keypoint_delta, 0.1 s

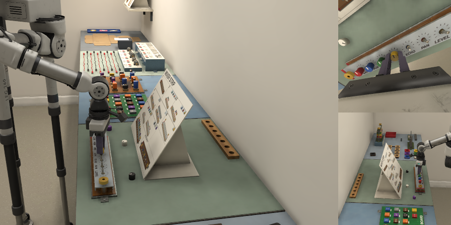R -212 607 1102, 0 100 1, -4 1 -100, 20. Base. Camera 670, 2 39 92, 100 -4 0

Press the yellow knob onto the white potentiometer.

R501499500500500515499500485 B500500500
